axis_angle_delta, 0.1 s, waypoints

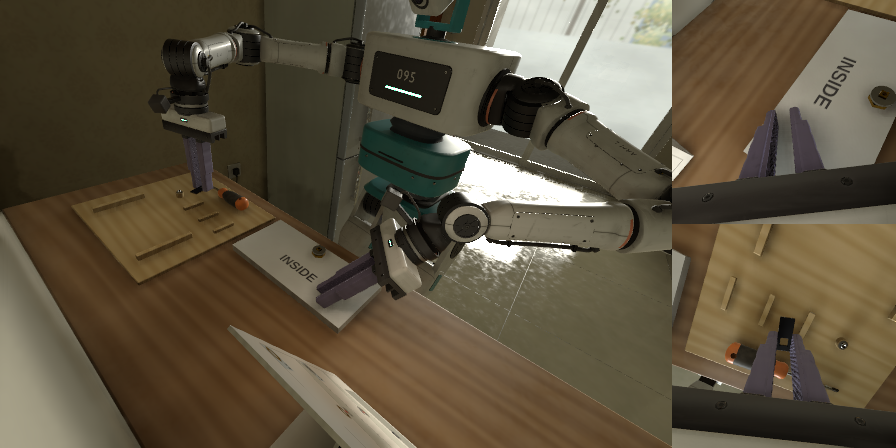R 535 -230 79, 1 1 -100, 39 -92 0, 17. L 502 172 34, 51 -48 -71, -69 -73 0, 16. Base. Camera 773 419 438, -61 -55 -57, -72 68 11

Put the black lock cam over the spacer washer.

right position: -2.4 7.0 0.2; rotation: 0.01 -0.04 1.00 36.9; gripper: 1.3
left position: -0.2 0.1 -0.8; rotation: 0.36 0.91 -0.22 0.8
base: 0.0 0.0 0.0
